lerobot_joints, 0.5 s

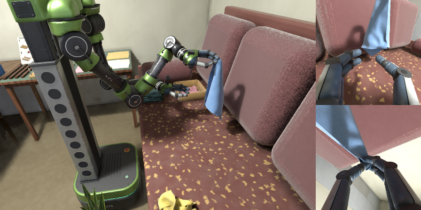R joints -18 27 112 -68 -99 -30, 695 -220 1128, 92 -39 -7, 38 80 47, 0, tips 0 -3 144, 12 0 145, -12 3 147. L joints -28 0 103 69 -43 27, 583 -122 911, 89 -46 -8, -46 -89 0, 32, tips 0 25 145, 12 -24 147, -12 -24 147. Torso joints 519. Base. Camera 322 -1043 1454, 9 83 -55, 99 -14 -5
{"right_j1.pos": -18.5, "right_j2.pos": 27.1, "right_j3.pos": 111.9, "right_j4.pos": -68.2, "right_j5.pos": -98.6, "right_j6.pos": -29.7, "right_grip.pos": 0, "right_thumb_x.pos": 0.0, "right_thumb_y.pos": -3.4, "right_thumb_z.pos": 144.1, "right_index_x.pos": 11.5, "right_index_y.pos": -0.2, "right_index_z.pos": 145.4, "right_middle_x.pos": -11.5, "right_middle_y.pos": 3.1, "right_middle_z.pos": 146.6, "left_j1.pos": -27.9, "left_j2.pos": 0.1, "left_j3.pos": 103.5, "left_j4.pos": 69.3, "left_j5.pos": -42.8, "left_j6.pos": 26.9, "left_grip.pos": 26, "left_thumb_x.pos": 0.0, "left_thumb_y.pos": 25.4, "left_thumb_z.pos": 145.5, "left_index_x.pos": 11.5, "left_index_y.pos": -24.4, "left_index_z.pos": 146.7, "left_middle_x.pos": -11.5, "left_middle_y.pos": -23.6, "left_middle_z.pos": 146.7, "t1.pos": 518.6, "forward.pos": 0.0, "left.pos": 0.0, "turn_left.pos": 0.0}

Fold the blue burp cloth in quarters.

{"right_j1.pos": -21.2, "right_j2.pos": 33.7, "right_j3.pos": 97.9, "right_j4.pos": -76.5, "right_j5.pos": -103.3, "right_j6.pos": -20.6, "right_grip.pos": 0, "right_thumb_x.pos": 0.0, "right_thumb_y.pos": 19.9, "right_thumb_z.pos": 129.6, "right_index_x.pos": 11.5, "right_index_y.pos": -17.1, "right_index_z.pos": 134.8, "right_middle_x.pos": -11.5, "right_middle_y.pos": -18.2, "right_middle_z.pos": 134.7, "left_j1.pos": -32.0, "left_j2.pos": 3.4, "left_j3.pos": 98.2, "left_j4.pos": 65.2, "left_j5.pos": -32.3, "left_j6.pos": 29.3, "left_grip.pos": 29, "left_thumb_x.pos": 0.0, "left_thumb_y.pos": 27.4, "left_thumb_z.pos": 145.5, "left_index_x.pos": 11.5, "left_index_y.pos": -26.4, "left_index_z.pos": 146.7, "left_middle_x.pos": -11.5, "left_middle_y.pos": -25.6, "left_middle_z.pos": 146.7, "t1.pos": 518.6, "forward.pos": 0.1, "left.pos": 0.0, "turn_left.pos": 0.0}
